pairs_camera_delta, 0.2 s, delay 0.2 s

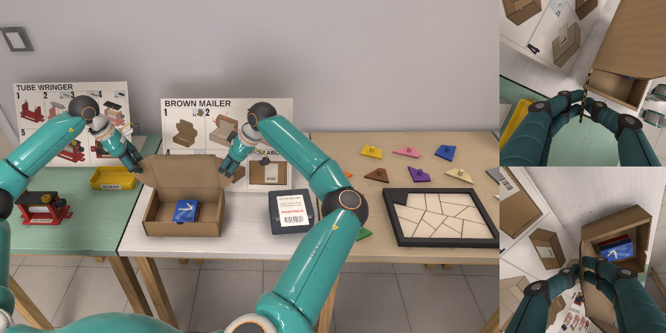R -63 6 1060, -40 54 74, -41 62 -67, 0, tips 0 -8 145, 12 6 146, -12 7 146. L -326 3 1077, 37 61 70, 32 62 -71, 0, tips 0 8 144, 12 -5 146, -12 -7 147. Base. Camera 840, -5 -76 -64

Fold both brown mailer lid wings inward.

R: position x=-11 y=+14 z=-11 rotation rx=+4.1 ry=+18.5 rz=+16.8 thumb thumb_x=+0 thumb_y=+21 thumb_z=-12 index index_x=+0 index_y=-16 index_z=-8 middle middle_x=+0 middle_y=-16 middle_z=-8 | L: position x=+10 y=+13 z=-14 rotation rx=+1.4 ry=-17.9 rz=-17.9 thumb thumb_x=+0 thumb_y=-20 thumb_z=-12 index index_x=+0 index_y=+16 index_z=-8 middle middle_x=+0 middle_y=+18 middle_z=-9 | base forward=+0 left=+0 turn_left=+0.0
